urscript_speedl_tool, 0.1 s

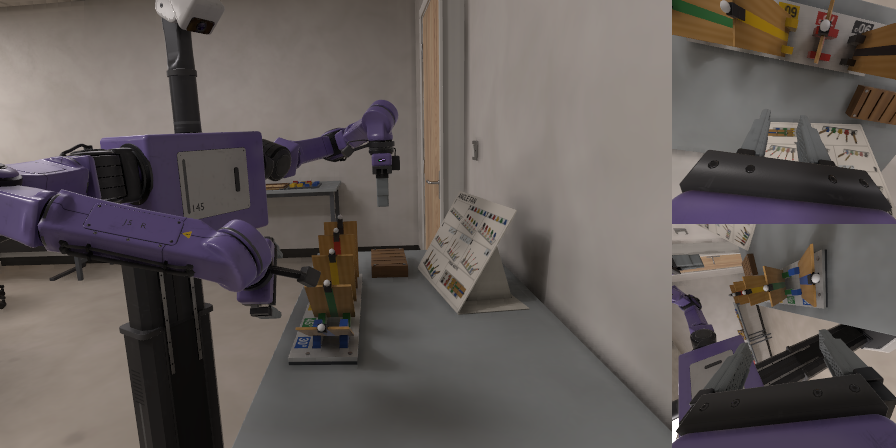R -122 248 767, 8 48 87, -3 88 -48, 94. L 114 174 1195, 0 100 0, 8 0 100, 38. Base. Camera 472, -1 19 98, 100 5 0

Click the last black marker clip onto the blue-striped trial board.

speedl(in_tool([-0.073, -0.076, -0.043, 0.00, 0.00, 0.00]), a=5) # right
rq_move(1) # right
speedl(in_tool([0.000, 0.000, 0.000, 0.00, 0.00, 0.00]), a=5) # left
rq_move(151) # left
set_base([0.000, 0.000, 0.00])
